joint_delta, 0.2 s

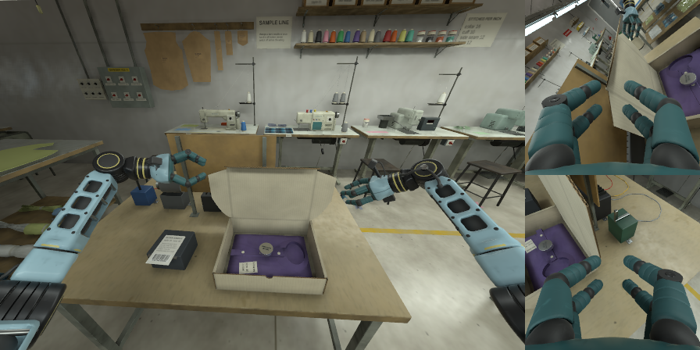R joints 69 41 -40 55 -83 75 -143, 679 -277 222, 45 65 -62, 82 -57 0, 27, tips 19 -22 131, 19 22 131, -19 22 131, -19 -22 131. L joints 57 42 -21 70 115 -74 -18, 626 222 335, 38 -91 -18, -62 -10 -78, 28, tips 19 22 131, 19 -22 131, -19 -22 131, -19 22 131. Torso joints 633. Base. Camera 146 5 580, 88 5 -48, 5 -100 0

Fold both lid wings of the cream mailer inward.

R500500500500500500500501t500501499i500500500m500500500r500500500 L488540501517507483579499t500500500i500500500m500500500r500500500
